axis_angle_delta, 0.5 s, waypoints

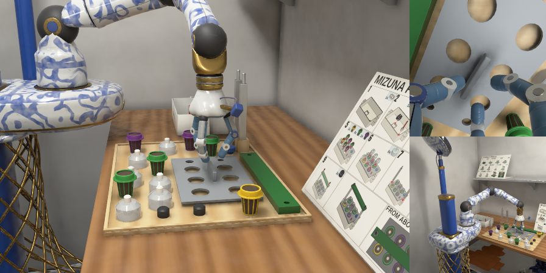R 431 -369 76, 1 0 -100, -100 0 -1, 36, tips 0 -26 146, 23 13 147, -23 13 147. Base. Camera 278 -1319 394, 14 95 -28, 99 -15 0

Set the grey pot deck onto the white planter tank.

position: 0.0 0.2 -3.4; rotation: -0.34 0.94 -0.10 0.3; gripper: 3.6; thumb: 0.0 0.0 0.0; index: 0.0 0.0 0.0; middle: 0.0 0.0 0.0
base: 0.0 0.0 0.0
